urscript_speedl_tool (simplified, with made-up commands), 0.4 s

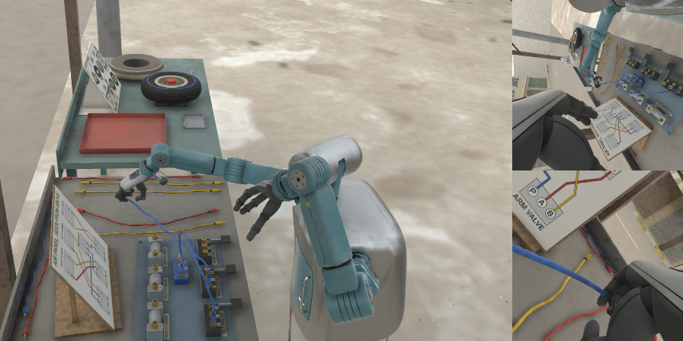R -376 1196 1839, -5 98 17, -96 0 -27, 14, tips 17 27 106, 17 66 107, 6 44 74. L 28 761 1113, -57 81 -16, 18 -6 -98, 96, tips 15 12 123, 21 -106 124, 4 -106 125. Base. Camera 2153, 3 49 87, 100 -7 0

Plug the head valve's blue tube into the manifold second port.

right: speedl(in_tool([0.000, 0.000, 0.000, 0.00, 0.00, 0.00]), a=5)
right: rq_move(218)
right: set_thumb([0.000, 0.000, 0.000])
right: set_index([0.000, 0.000, 0.000])
right: set_middle([-0.001, -0.003, 0.001])
left: speedl(in_tool([0.000, 0.000, 0.000, 0.00, 0.00, 0.00]), a=5)
left: rq_move(0)
left: set_thumb([0.000, 0.000, 0.000])
left: set_index([0.000, 0.000, 0.000])
left: set_middle([0.000, 0.000, 0.000])
set_base([0.067, -0.177, 0.430])
